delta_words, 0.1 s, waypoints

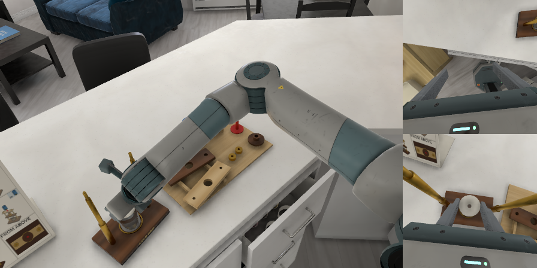R -263 717 465, -43 85 31, 59 0 81, 58. L -373 553 84, 0 100 0, 54 0 84, 128. Base. Camera 829, -5 70 71, 100 7 0

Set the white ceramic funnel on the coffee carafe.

R right 0 open 11 L away 1 tipaway 0 B500500500
